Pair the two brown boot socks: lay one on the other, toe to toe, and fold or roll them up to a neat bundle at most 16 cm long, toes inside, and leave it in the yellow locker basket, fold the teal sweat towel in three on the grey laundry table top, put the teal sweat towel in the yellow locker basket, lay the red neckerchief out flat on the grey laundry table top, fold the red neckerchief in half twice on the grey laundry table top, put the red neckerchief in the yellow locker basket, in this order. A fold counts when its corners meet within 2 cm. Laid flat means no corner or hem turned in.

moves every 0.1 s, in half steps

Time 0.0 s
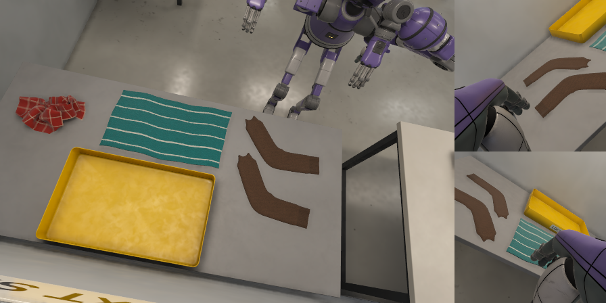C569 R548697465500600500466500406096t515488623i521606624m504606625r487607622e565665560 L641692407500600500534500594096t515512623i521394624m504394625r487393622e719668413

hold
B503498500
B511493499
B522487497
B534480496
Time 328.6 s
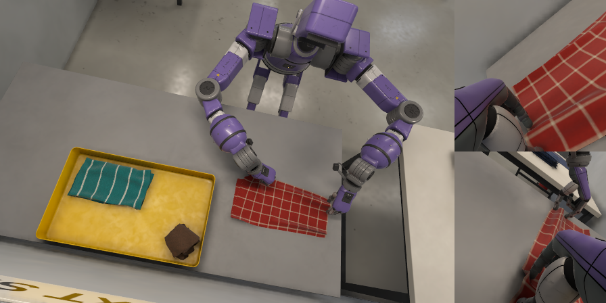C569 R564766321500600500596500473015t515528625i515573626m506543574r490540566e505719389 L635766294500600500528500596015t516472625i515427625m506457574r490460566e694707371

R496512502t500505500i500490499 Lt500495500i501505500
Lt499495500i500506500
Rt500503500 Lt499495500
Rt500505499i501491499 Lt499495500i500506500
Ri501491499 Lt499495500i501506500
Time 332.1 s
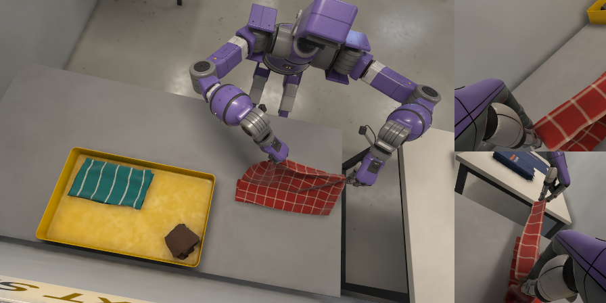C569 R563721329500600500591500459000t516549623i515563626m507545563r490543555e500698392 L635721310500600499535501593000t517457626i517444626m506455563r490457556e701692379

R497406530499516498500 L499404564501510502500
R498404532499516498500e495448516 L501402560500510500500e507466519
R500400536501516497500e498442519 L501400555498510501500e503466514
R504396538499518498500 L503396550498510501500e492472502
R506394539499518498500 L504394547500508500500e484478490
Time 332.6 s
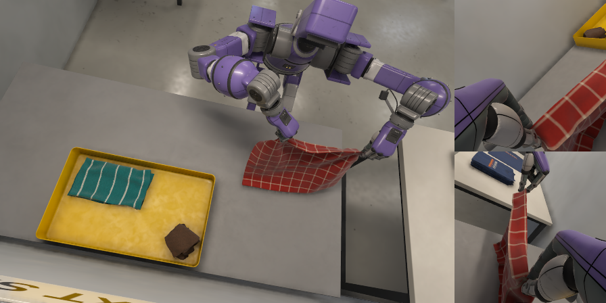C569 R563694338502600499584498446000t516549623i515563626m507545563r490543555e498684397 L636694325499600497544503590000t517457626i517444626m506455563r490457556e702685383

R509398540500518500500 L506396542500508500500e478472488
R509398540500518500500 L506398539501508502500
R508416534499516498500 L506414533500506500500
R505436524499512498500 L504436525500504500500
R502466513 L500466513
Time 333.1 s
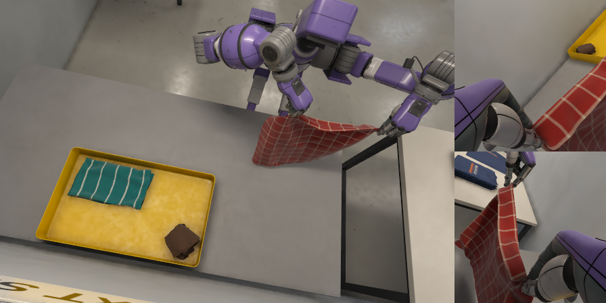C569 R566670348503600498575496434000t516549623i515563626m507545563r490543555e502670401 L637670335498600497549504587000t517457626i517444626m506455563r490457556e697676381

L500486504500502500500
hold
hold
hold
hold
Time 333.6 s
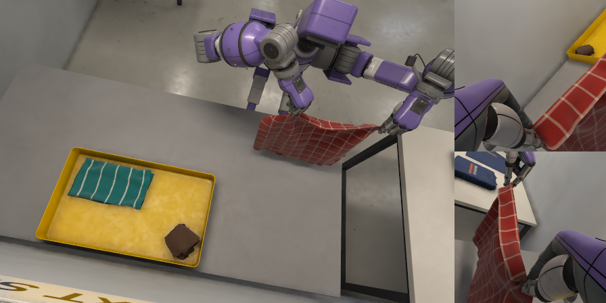C569 R566669348503600498574496433000t516549623i515563626m507545563r490543555e503669401 L637668336498600497550504587000t517457626i517444626m506455563r490457556e696675381

hold
hold
hold
hold
hold
